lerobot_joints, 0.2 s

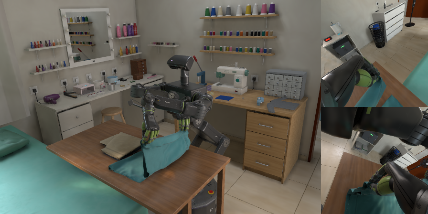R joints 102 -8 -87 108 -111 55 -131, 250 248 957, 3 12 -99, 21 97 13, 0, tips 14 36 125, 23 50 126, 6 52 126, -13 47 122, -27 49 109. L joints 102 38 -81 69 50 -102 107, 644 361 1050, 34 -6 -94, -17 -98 0, 0, tips 13 -41 124, 23 -50 126, 3 -51 126, -12 -47 122, -28 -49 110. Torso joints 323. Base. Camera 1264 1335 1644, -57 -75 -34, -79 62 -5
{"right_j1.pos": 102.2, "right_j2.pos": -8.1, "right_j3.pos": -87.2, "right_j4.pos": 107.8, "right_j5.pos": -110.8, "right_j6.pos": 54.7, "right_j7.pos": -130.5, "right_grip.pos": 0, "right_thumb_x.pos": 13.9, "right_thumb_y.pos": 36.3, "right_thumb_z.pos": 124.6, "right_index_x.pos": 23.0, "right_index_y.pos": 50.4, "right_index_z.pos": 125.7, "right_middle_x.pos": 5.5, "right_middle_y.pos": 51.8, "right_middle_z.pos": 126.3, "right_ring_x.pos": -12.8, "right_ring_y.pos": 47.2, "right_ring_z.pos": 122.1, "right_little_x.pos": -27.1, "right_little_y.pos": 48.9, "right_little_z.pos": 109.3, "left_j1.pos": 101.5, "left_j2.pos": 38.0, "left_j3.pos": -81.0, "left_j4.pos": 68.6, "left_j5.pos": 49.9, "left_j6.pos": -101.7, "left_j7.pos": 107.0, "left_grip.pos": 0, "left_thumb_x.pos": 12.6, "left_thumb_y.pos": -40.7, "left_thumb_z.pos": 124.0, "left_index_x.pos": 23.0, "left_index_y.pos": -49.9, "left_index_z.pos": 125.6, "left_middle_x.pos": 3.1, "left_middle_y.pos": -50.9, "left_middle_z.pos": 126.3, "left_ring_x.pos": -12.3, "left_ring_y.pos": -47.0, "left_ring_z.pos": 122.0, "left_little_x.pos": -27.5, "left_little_y.pos": -49.3, "left_little_z.pos": 109.5, "t1.pos": 323.0, "forward.pos": 0.0, "left.pos": 0.0, "turn_left.pos": 0.0}

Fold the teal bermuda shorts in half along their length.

{"right_j1.pos": 102.2, "right_j2.pos": -7.9, "right_j3.pos": -87.2, "right_j4.pos": 108.2, "right_j5.pos": -110.9, "right_j6.pos": 54.8, "right_j7.pos": -130.3, "right_grip.pos": 0, "right_thumb_x.pos": 18.5, "right_thumb_y.pos": 66.7, "right_thumb_z.pos": 110.9, "right_index_x.pos": 18.6, "right_index_y.pos": 33.0, "right_index_z.pos": 117.5, "right_middle_x.pos": 5.1, "right_middle_y.pos": 41.1, "right_middle_z.pos": 120.7, "right_ring_x.pos": -12.6, "right_ring_y.pos": 46.6, "right_ring_z.pos": 121.8, "right_little_x.pos": -27.5, "right_little_y.pos": 49.6, "right_little_z.pos": 109.3, "left_j1.pos": 101.3, "left_j2.pos": 37.7, "left_j3.pos": -81.0, "left_j4.pos": 68.5, "left_j5.pos": 49.8, "left_j6.pos": -101.6, "left_j7.pos": 107.2, "left_grip.pos": 0, "left_thumb_x.pos": 19.0, "left_thumb_y.pos": -68.8, "left_thumb_z.pos": 111.1, "left_index_x.pos": 18.6, "left_index_y.pos": -32.5, "left_index_z.pos": 117.6, "left_middle_x.pos": 4.7, "left_middle_y.pos": -40.2, "left_middle_z.pos": 120.5, "left_ring_x.pos": -12.3, "left_ring_y.pos": -47.3, "left_ring_z.pos": 122.0, "left_little_x.pos": -27.2, "left_little_y.pos": -49.4, "left_little_z.pos": 109.5, "t1.pos": 323.0, "forward.pos": 0.1, "left.pos": -0.1, "turn_left.pos": 0.0}
